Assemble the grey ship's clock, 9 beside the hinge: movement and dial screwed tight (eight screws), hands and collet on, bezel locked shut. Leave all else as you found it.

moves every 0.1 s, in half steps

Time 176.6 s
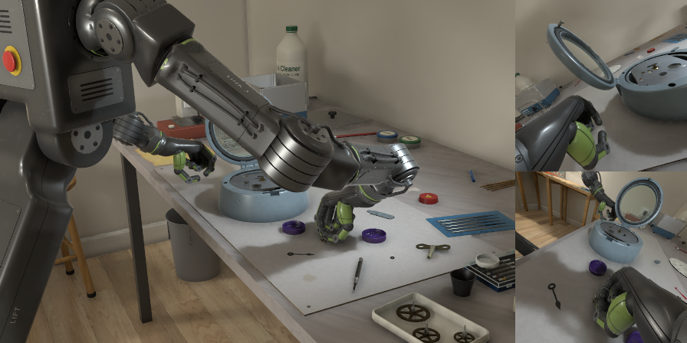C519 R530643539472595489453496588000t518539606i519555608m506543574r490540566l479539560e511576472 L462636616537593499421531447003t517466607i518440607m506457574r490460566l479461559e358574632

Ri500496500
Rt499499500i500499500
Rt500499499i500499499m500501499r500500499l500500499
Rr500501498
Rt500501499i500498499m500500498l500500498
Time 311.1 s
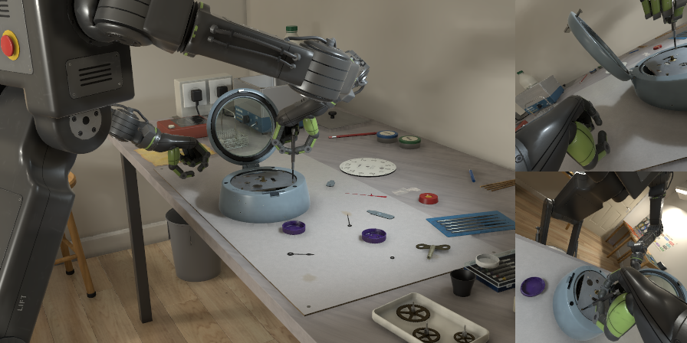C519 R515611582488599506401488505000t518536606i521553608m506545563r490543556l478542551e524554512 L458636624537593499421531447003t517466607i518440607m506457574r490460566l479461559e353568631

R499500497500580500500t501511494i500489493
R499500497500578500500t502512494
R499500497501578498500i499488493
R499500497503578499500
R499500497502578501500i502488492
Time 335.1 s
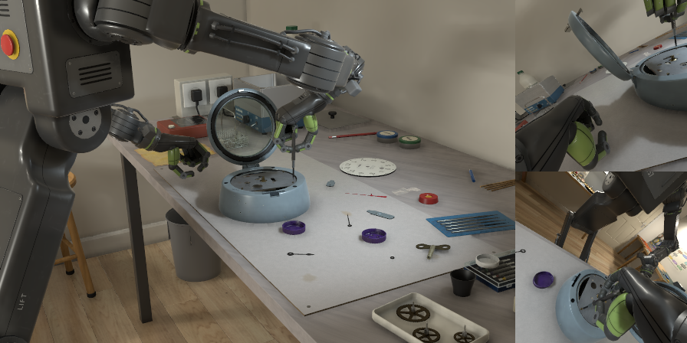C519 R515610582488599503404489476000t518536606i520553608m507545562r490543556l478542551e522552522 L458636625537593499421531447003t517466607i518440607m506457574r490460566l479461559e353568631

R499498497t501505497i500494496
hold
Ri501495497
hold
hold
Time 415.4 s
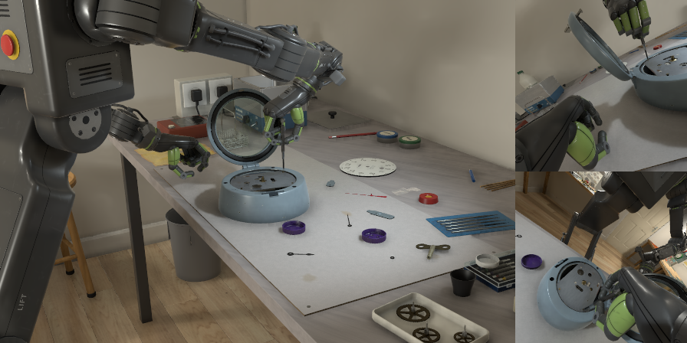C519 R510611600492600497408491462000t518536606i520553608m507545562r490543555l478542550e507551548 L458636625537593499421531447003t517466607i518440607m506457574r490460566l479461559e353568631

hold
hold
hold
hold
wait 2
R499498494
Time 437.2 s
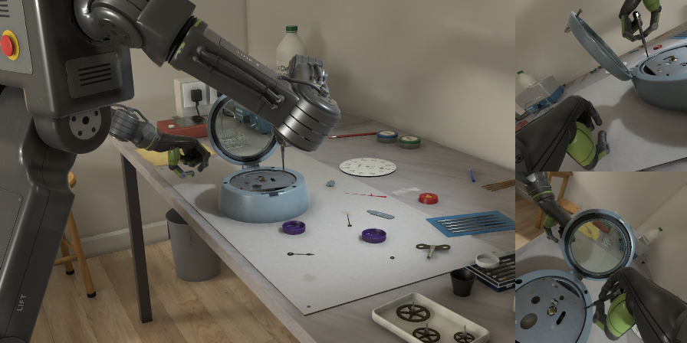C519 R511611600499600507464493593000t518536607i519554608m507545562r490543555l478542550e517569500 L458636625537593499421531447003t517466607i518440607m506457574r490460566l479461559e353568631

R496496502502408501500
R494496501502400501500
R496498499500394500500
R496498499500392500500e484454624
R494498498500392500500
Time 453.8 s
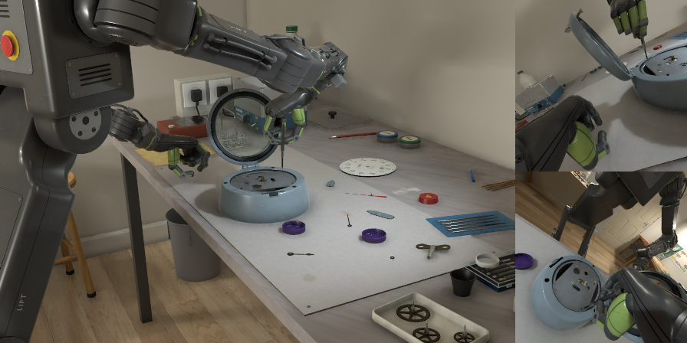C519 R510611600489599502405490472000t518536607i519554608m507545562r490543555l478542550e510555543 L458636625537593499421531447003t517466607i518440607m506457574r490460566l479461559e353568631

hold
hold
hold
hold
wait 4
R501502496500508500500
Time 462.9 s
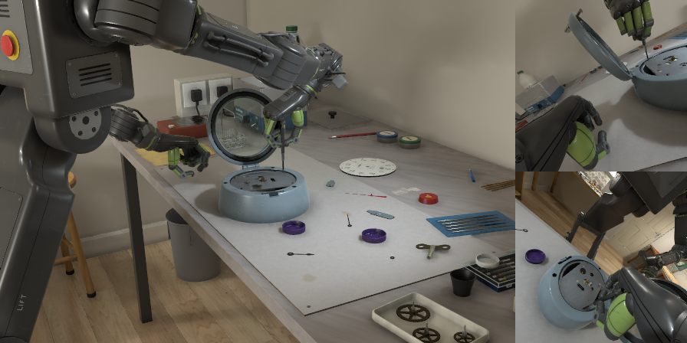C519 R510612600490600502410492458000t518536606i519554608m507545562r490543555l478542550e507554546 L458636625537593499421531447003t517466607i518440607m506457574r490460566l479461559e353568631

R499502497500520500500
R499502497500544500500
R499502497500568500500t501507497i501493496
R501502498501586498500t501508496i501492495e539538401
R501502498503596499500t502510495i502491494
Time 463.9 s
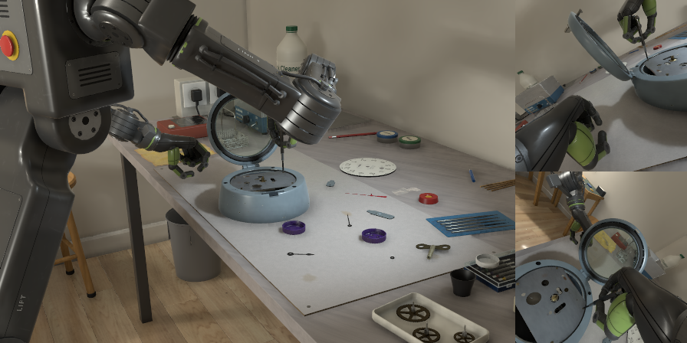C519 R511613600502600509449493586000t518536606i519554608m507545562r490543555l478542550e518568504 L458636625537593499421531447003t517466607i518440607m506457574r490460566l479461559e353568631

R497502498502592501500e461554455
R498502499502594501500
R498500499501594498500e451554494
R498500499501596498500
R499500497501600498500
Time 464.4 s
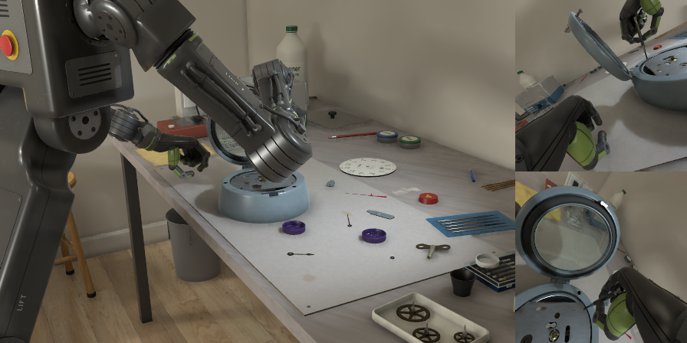C519 R511613600508600506534492594000t518536606i519554608m507545562r490543555l478542550e506582499 L458636625537593499421531447003t517466607i518440607m506457574r490460566l479461559e353568631

R499500497498600499500
R499500497498600499500
R498498496499574497500
R497498498499536497500
hold
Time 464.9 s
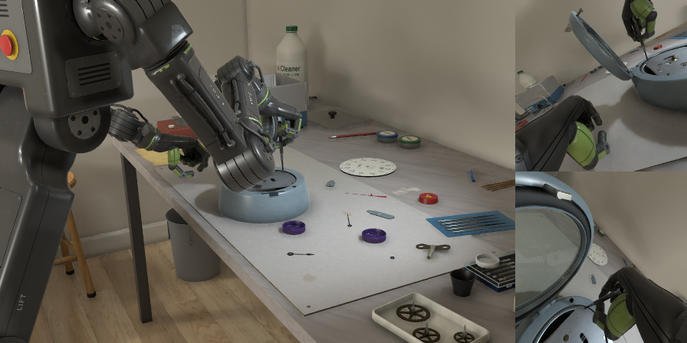C519 R511613600510599500582492557000t518536606i519554608m507545562r490543555l478542550e491591512 L458636625537593499421531447003t517466607i518440607m506457574r490460566l479461559e353568631

Rt501511494i502490493
Rt500506497i501493496
Ri501494497
hold
Rt501506497
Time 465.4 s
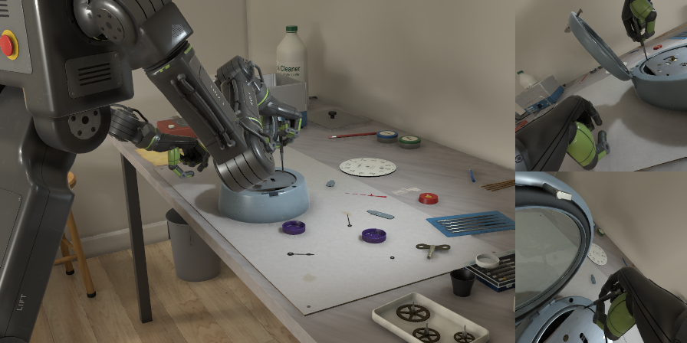C519 R511613600510599500582492557000t518536606i519554608m507545562r490543555l478542550e491591513 L458636625537593499421531447003t517466607i518440607m506457574r490460566l479461559e353568631

hold
hold
hold
R499494497
R499488497503492499500
R501488498503458499500
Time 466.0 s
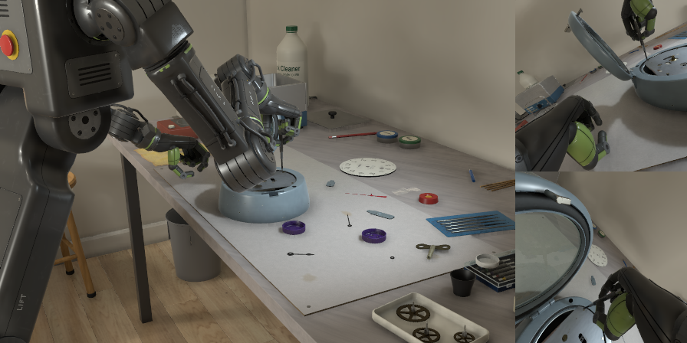C519 R511612600510599501578491562000t518536606i519554608m507545562r490543555l478542550e491591512 L458636625537593499421531447003t517466607i518440607m506457574r490460566l479461559e353568631

R501494498502420501500
R502496497502402501500i501493496e577452431
R502496497502398501500t501508496i501492495
R501498498502400501500t501509495i501491494
R499496502502402501500t501511494i502490493
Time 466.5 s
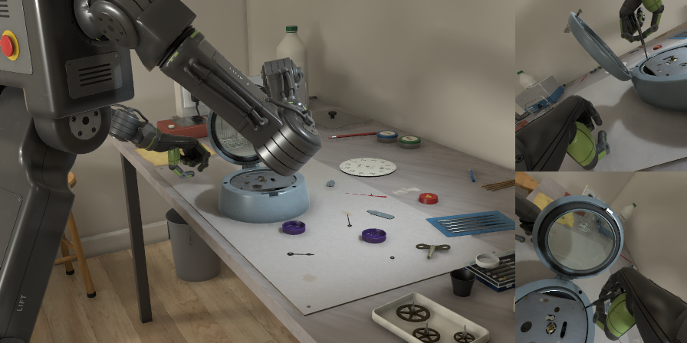C519 R511612600506599508500492600000t518536606i519554608m507545562r490543555l478542550e509579498 L458636624537593499421531447003t517466607i518440607m506457574r490460566l479461559e353568631

R499496502501406503500t502512494i503488493e542452513
R500496500501406503500t502513493i503488492
R500496500502404501500i502488492
R497494501502400501500
R496496499502398501500
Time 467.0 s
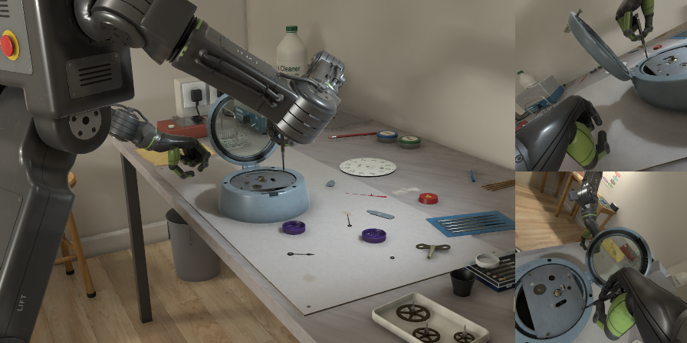C519 R511611600497600509421492561000t518536606i519554608m507545562r490543555l478542550e516569509 L458636625537593499421531447003t517466607i518440607m506457574r490460566l479461559e353568631

R496496499502398501500
R496496499502398501500
R496496499500398500500
R497496498498398499500
R498496496499400497500
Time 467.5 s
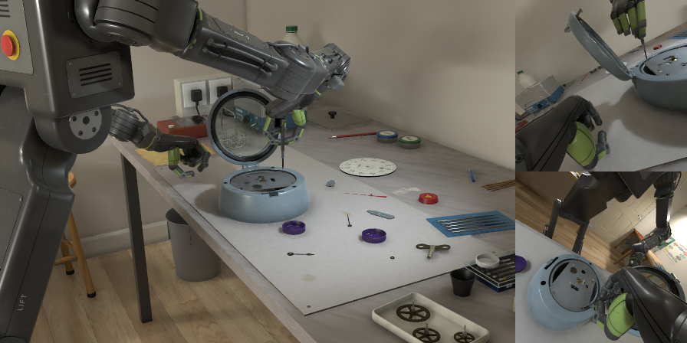C519 R510611601489599503404490472000t518536606i519554608m507545562r490543555l478542550e510558540 L458636625537593499421531447003t517466607i518440607m506457574r490460566l479461559e353568631

R498496496501428498500
R498496496498468499500
Rt501510495i502490494
Rt501506497i501493496
Ri501494496
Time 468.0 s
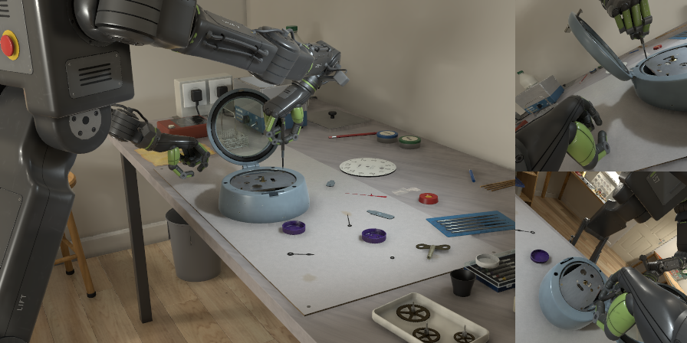C519 R510611600489599500413490451000t518536606i519554608m507545562r490543555l478542550e504552551 L458636625537593499421531447003t517466607i518440607m506457574r490460566l479461559e353568631

hold
hold
hold
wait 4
R499498494
hold
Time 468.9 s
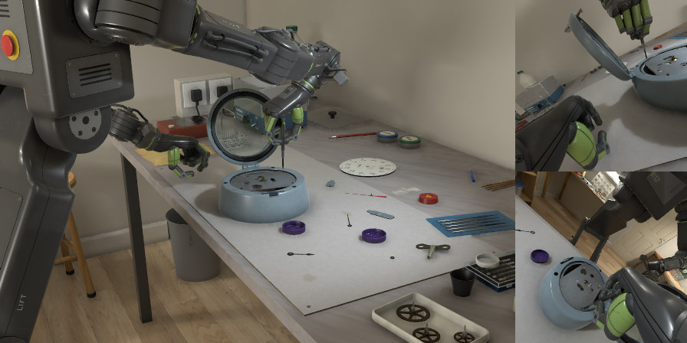C519 R510611600490599500413491451000t518536606i519554608m507545562r490543555l478542550e504552550 L458636625537593499421531447003t517466607i518440607m506457574r490460566l479461559e353568631

hold
hold
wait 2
R497502493501476498500
R498504492501458498500
R496500495500468500500
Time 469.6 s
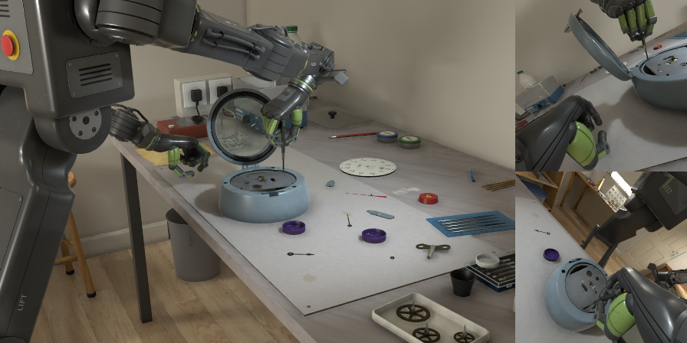C519 R510612600490599498424491436000t518536606i519554608m507545562r490543555l478542550e502551554 L458636625537593499421531447003t517466607i518440607m506457574r490460566l479461559e353568631

R498496496
hold
hold
hold
hold
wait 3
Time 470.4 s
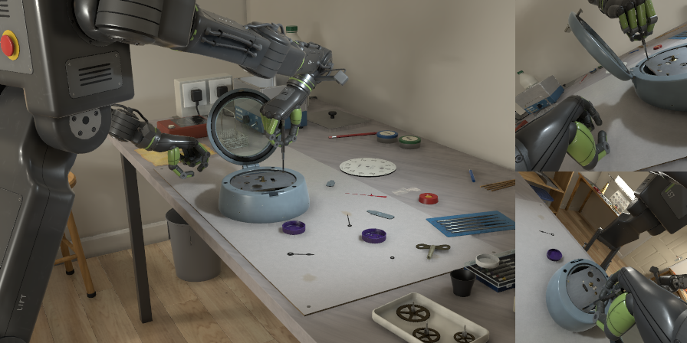C519 R510612600490599498426491434000t518536606i519554608m507545562r490543555l478542550e500550555 L458636625537593499421531447003t517466607i518440607m506457574r490460566l479461559e353568631

R498500496
R498502496
R498502496
R499502494
R499502494
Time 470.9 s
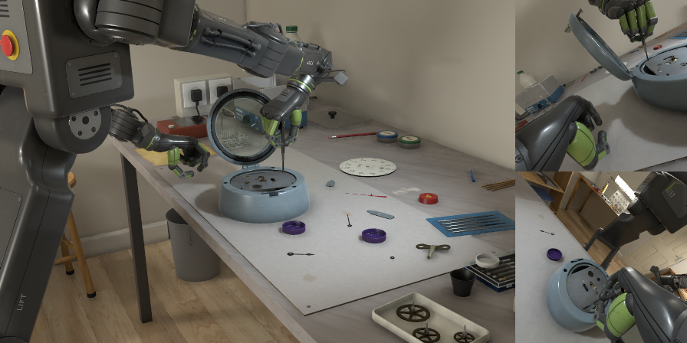C519 R510613600490599498425491434000t518536606i519554608m507545562r490543555l478542550e499550556 L458636625537593499421531447003t517466607i518440607m506457574r490460566l479461559e353568631

Rt501508497i502492496
R498502496t501509496i502491495
Rt501510495i502490494
Rt501511494i500489493
Rt502512493i501488492
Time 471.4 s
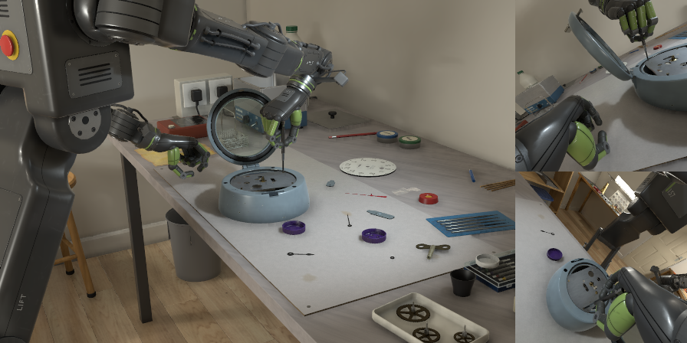C519 R510613600490599498425491434000t517536606i519554608m507545562r490543555l478542550e499550556 L458636625537593499421531447003t517466607i518440607m506457574r490460566l479461559e353568631

hold
hold
hold
hold
R498502496502534501500t502515492i503486491m500500501r500500501l501500501e531512468
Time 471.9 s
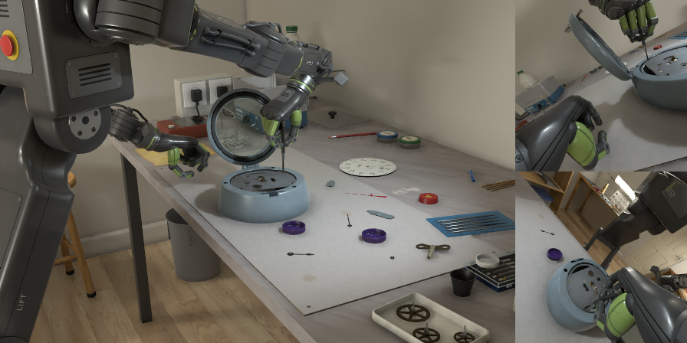C519 R510613600490599498425491434000t518536606i519554608m507545562r490543555l478542550e499550556 L458636625537593499421531447003t517466607i518440607m506457574r490460566l479461559e353568631

R498502496500566500500t503519489i504482488
R500502493500580500500t503519488i504482487
R501502496502582501500
R501502496502582501500t503520488
R501502496501576503500e531536410
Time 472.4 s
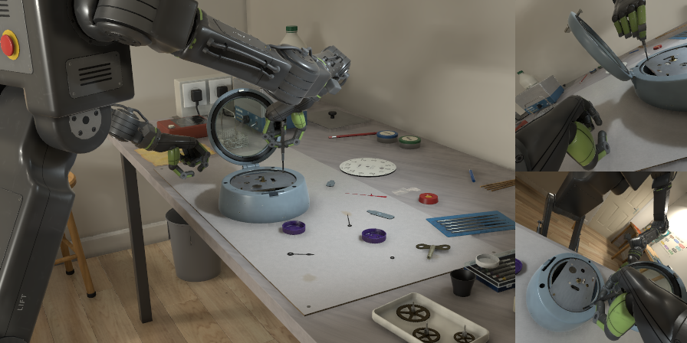C519 R510613600492600505400492496000t518537606i519554608m507545563r490543556l478542551e513560534 L458636625537593499421531447003t517466607i518440607m506457574r490460566l479461559e353568631

R499502497501548503500
hold
R498500499500504500500t503518489i504483488m500500499r499500499
Ri504482487
R498500496t503519488i504481486
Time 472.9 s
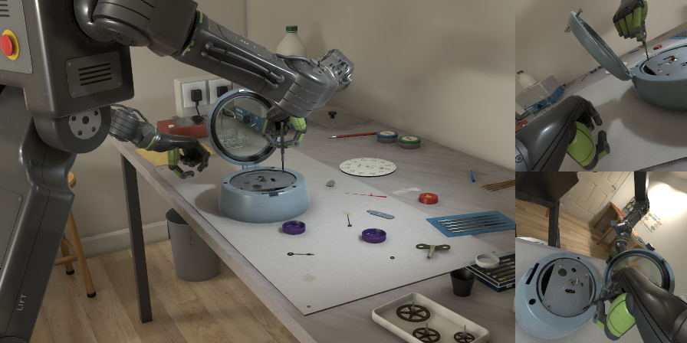C519 R510613600492599506402491518000t518537606i519554608m507545562r490543556l478542551e515562527 L458636625537593499421531447003t517466607i518440607m506457574r490460566l479461559e353568631

hold
hold
hold
R499500497500528500500
R499500497500554500500
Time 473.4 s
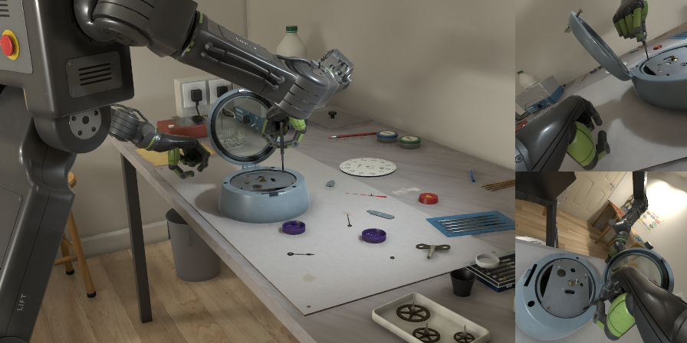C519 R510613600493599507404491525000t518537606i519554608m507545562r489543556l478542551e516563524 L458636625537593499421531447003t517466607i518440607m506457574r490460566l479461559e353568631

R501500496500566500500
R499500497500562500500
R499500497500540500500
hold
hold
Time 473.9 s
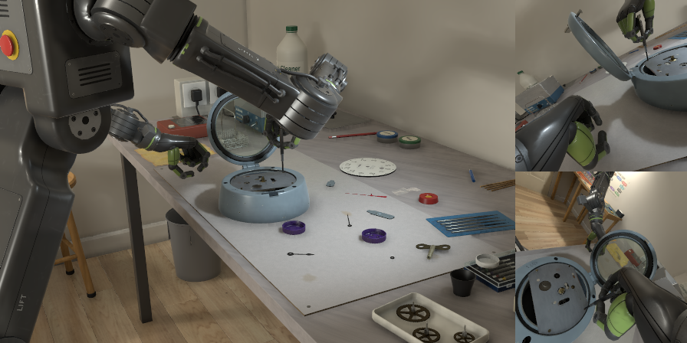C519 R510613600496599509422491562000t517537606i519554608m507545562r489543556l478542551e517567510 L458636624537593499421531447003t517466607i518440607m506457574r490460566l479461559e353568631

hold
R498500499
hold
R498500499500504500500
R498500499500522500500
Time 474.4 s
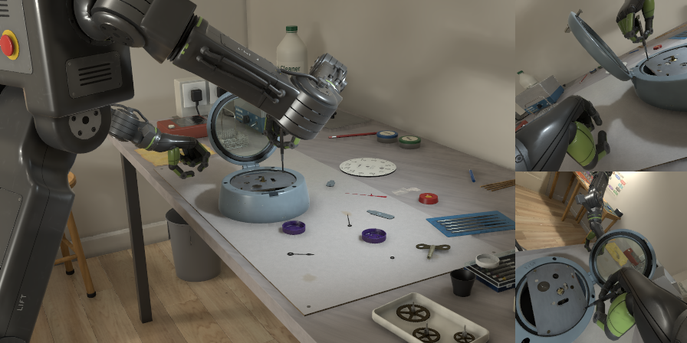C519 R511613600496599509424491565000t517537606i519554608m507545562r489543556l478542551e517568510 L458636625537593499421531447003t517466607i518440607m506457574r490460566l479461559e353568631

R499500497501542498500
R499500494501552498500
R499500497500550500500e504500462
R498500499500530500500
R498500499500510500500
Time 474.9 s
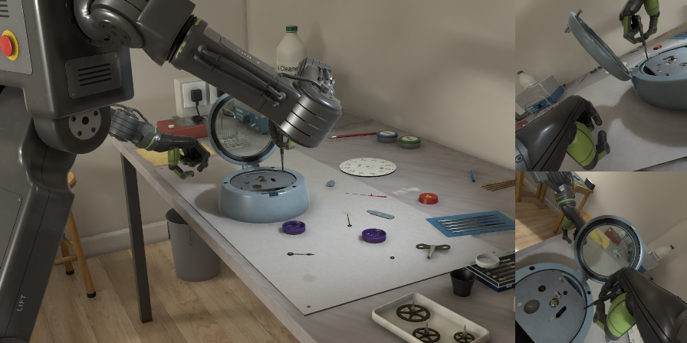C519 R511613600500599510452491587000t517537606i519554608m507545562r489543556l478542551e518568501 L458636624537593499421531447003t517466607i518440607m506457574r490460566l479461559e353568631

Rt503518489i503483487
Ri504482487
R499500497t504519488i504481486
hold
hold
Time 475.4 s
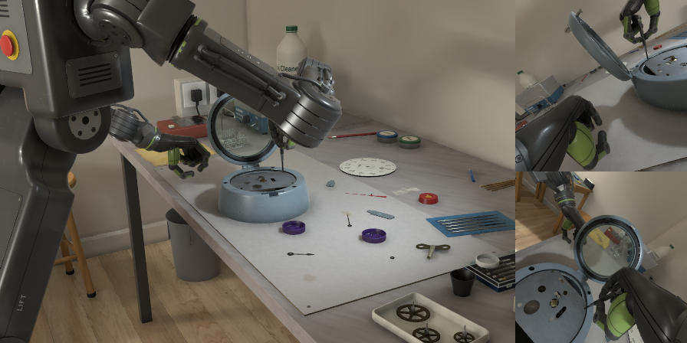C519 R511613600500599510453491588000t518537606i519554608m507545562r489543556l478542551e518568501 L458636625537593499421531447003t517466607i518440607m506457574r490460566l479461559e353568631

hold
R498500499500520500500
R498500499500538500500
R498500496500546500500
R499500497500544500500
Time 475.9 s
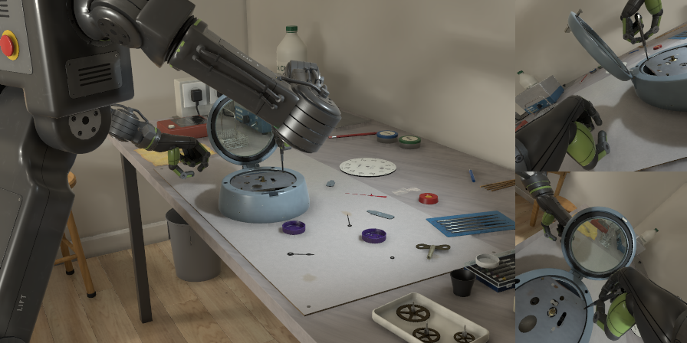C519 R511613600503599510478491597000t517537606i519554608m507545562r489543556l478542551e517569497 L458636625537593499421531447003t517466607i518440607m506457574r490460566l479461559e353568631

R498500499500528500500
hold
hold
hold
R499500497500518500500
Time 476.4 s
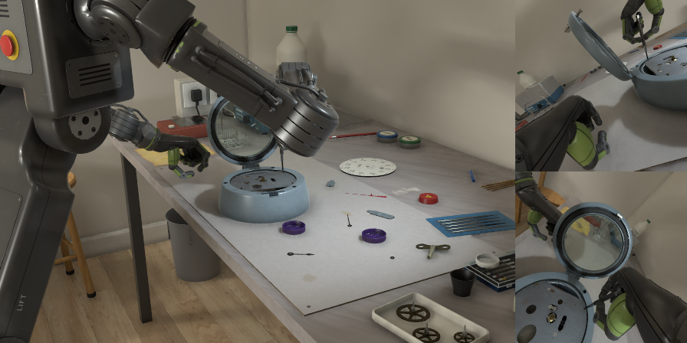C519 R511613600504599510487491599000t517537606i519554608m507545562r489543556l478542551e516571496 L458636625537593499421531447003t517466607i518440607m506457574r490460566l479461559e353568631

R499500497500538500500
R497500498498546499500
R497500498499544497500
R498500499501528498500
hold
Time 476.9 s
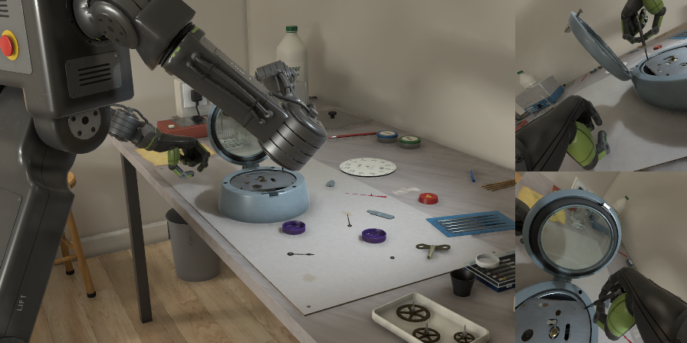C519 R511613600507599509520490598000t517537606i519554608m507545562r489543556l478542551e511576496 L458636625537593499421531447003t517466607i518440607m506457574r490460566l479461559e353568631

R499500497500502500500
hold
hold
hold
hold
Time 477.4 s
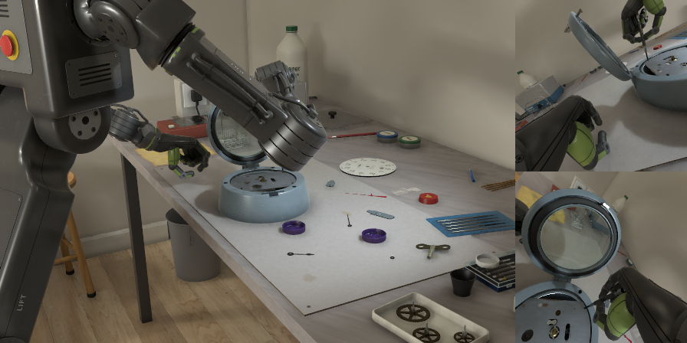C519 R511613600507599509520490597000t517537606i519554608m507545562r489543556l478542551e511576496 L458636625537593499421531447003t517466607i518440607m506457574r490460566l479461559e353568631

R498500499500516500500
R498500499498534499500
R498500499498540499500
R498500499500538500500
R499500497500524500500
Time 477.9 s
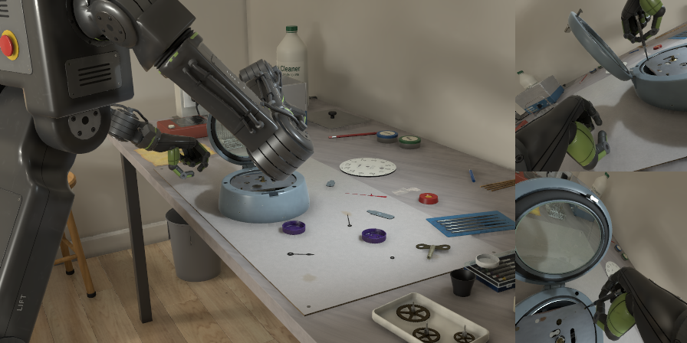C519 R511613600509599506546491588000t517537606i519554608m507545562r489543556l478542551e506581500 L458636625537593499421531447003t517466607i518440607m506457574r490460566l479461559e353568631

hold
R501500498500502500500
hold
hold
hold
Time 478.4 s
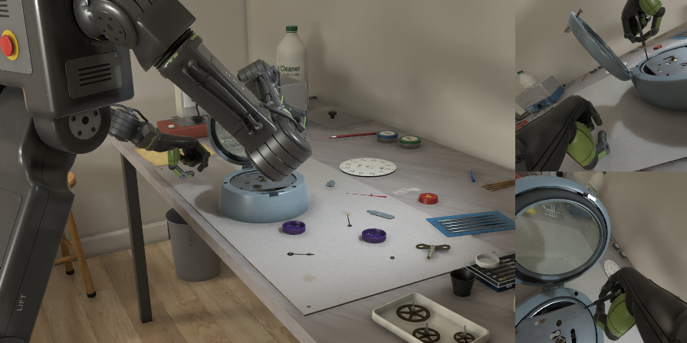C519 R511613599509599506548491587000t517537606i519554608m507545562r489543556l478542551e506582500 L458636625537593499421531447003t517466607i518440607m506457574r490460566l479461559e353568631

R498500499500514500500
R498500499500528500500
R498500499500534500500
R499500497498532499500
R499500497498520499500
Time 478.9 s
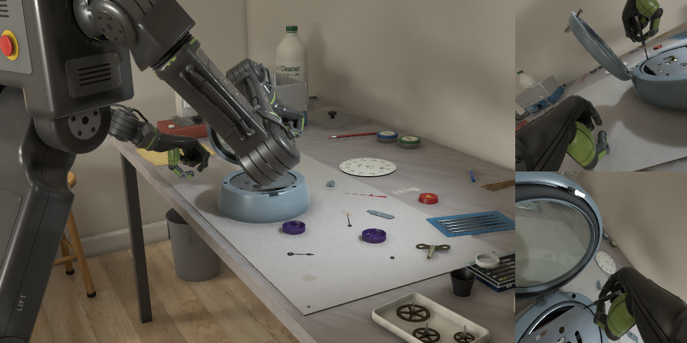C519 R511613599510599504567491574000t516536606i519554608m507545562r489543556l478542551e501586505 L458636625537593499421531447003t517466607i518440607m506457574r490460566l479461559e353568631

R499500497500508500500
R499500497
hold
hold
R499502497500514500500
R499502497500528500500
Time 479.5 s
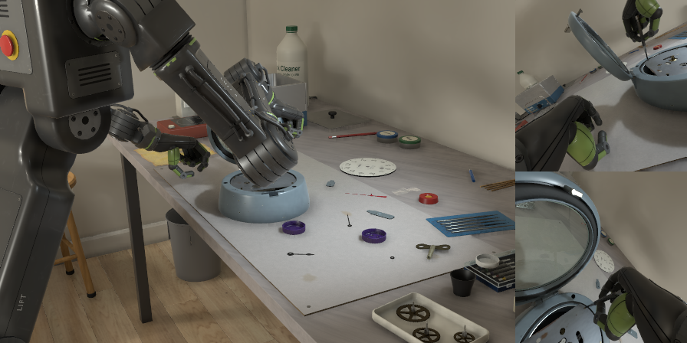C519 R511613599510599503571490570000t516536606i519554608m507545562r489543556l478542551e500587506 L458636625537593499421531447003t517466607i518440607m506457574r490460566l479461559e353568631

R498502499498534499500
R498502499498532499500
R499500497500520500500
hold
hold
